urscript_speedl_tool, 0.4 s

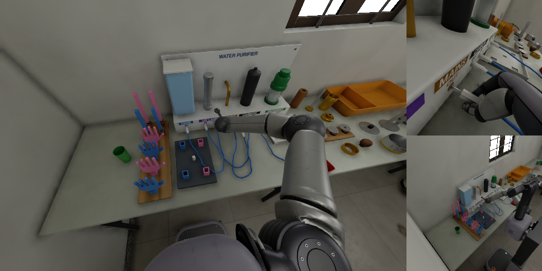R 160 593 503, -9 88 46, 98 0 19, 0, tips 13 33 103, 14 46 104, 5 38 54, -8 36 48. Base. Head -11 53. Camera 620, 0 80 60, 100 0 0

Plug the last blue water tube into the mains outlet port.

speedl(in_tool([0.008, -0.002, 0.002, 0.00, 0.00, 0.00]), a=5)
rq_move(255)
set_thumb([0.004, 0.049, -0.023])
set_index([0.011, -0.046, -0.024])
set_middle([0.003, 0.000, 0.000])
set_ring([0.000, -0.002, 0.002])
set_base([0.000, 0.000, 0.000])
set_head([0.00, 0.00])
